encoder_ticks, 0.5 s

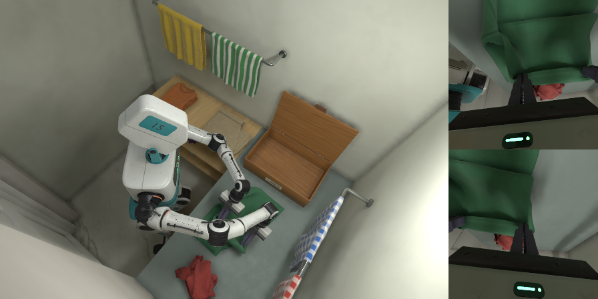R joints 101 19 -130 62 -69 99 -12, 484 -303 896, -40 -42 -82, 72 -70 1, 4. L joints 67 -5 -72 69 94 -84 116, 359 -185 895, -40 -42 -81, 73 -68 -1, 4. Torso joints 355. Base. Camera 319 -586 2303, 4 51 -86, 100 0 5
3202,2266,569,2754,1262,3177,1911,4,2815,1988,1227,2831,3115,1097,3368,4,355,0,0,2048

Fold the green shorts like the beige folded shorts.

3100,2223,513,2676,1230,3213,1894,2,2696,1961,1238,2755,3138,1164,3256,0,356,0,0,2048
